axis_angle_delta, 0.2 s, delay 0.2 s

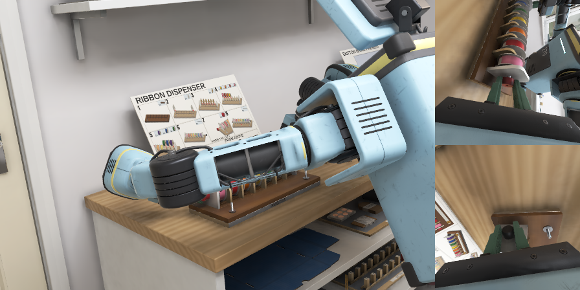R 475 105 58, 25 28 -93, -92 -24 -32, 25. L 396 431 59, -38 -83 -42, -57 -15 81, 23. Base. Camera -693 900 523, 87 -42 -28, -46 -89 -8

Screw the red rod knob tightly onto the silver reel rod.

right position: 0.2 0.0 -0.1; rotation: -0.24 0.97 0.00 16.1; gripper: 1.4
left position: -0.1 0.0 0.1; rotation: 0.25 -0.97 0.00 25.7; gripper: 1.4
base: 0.0 0.0 0.0
